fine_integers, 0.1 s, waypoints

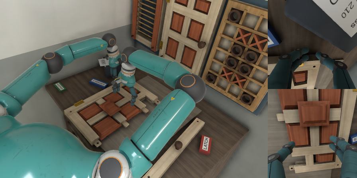R 500 -79 85, 1 9 -100, 40 91 9, 95, tips 0 -57 146, 12 55 147, -12 55 147. L 693 20 38, 9 -27 -96, 91 -37 19, 18, tips 0 18 146, 12 -17 147, -12 -17 146. Base. Camera -165 -346 742, 72 24 -65, 36 -93 6
50028,-7949,8542,-6469,-30674,-1388,9509,0,-5694,14564,1151,5525,14673,-1151,5526,14700,69256,1979,3836,23858,15751,-1016,1812,0,1799,14558,1151,-1737,14680,-1152,-1709,14622,0,0,0

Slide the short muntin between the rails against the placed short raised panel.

44922,-4835,8553,-6614,-30680,-90,9677,0,-5789,14548,1152,5629,14657,-1152,5631,14685,69316,2045,3801,23926,15656,-1026,1829,0,1792,14510,1152,-1776,14671,-1151,-1701,14723,-26,-50,0
